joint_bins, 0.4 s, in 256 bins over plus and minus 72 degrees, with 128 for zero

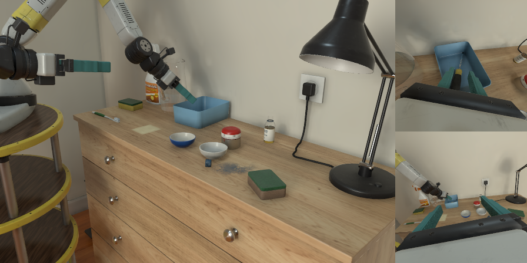R joints 37 9 -2 143 86 75 17, 485 -163 292, 66 74 -16, 75 -65 9, 110. L joints 21 34 15 119 47 -30 133, 692 291 96, 66 26 -71, 36 -93 0, 41. Camera 795 -1042 445, -5 94 -34, 100 5 0

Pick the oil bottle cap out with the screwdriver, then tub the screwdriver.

128 128 128 128 128 128 128 255 127 109 129 141 134 135 123 95
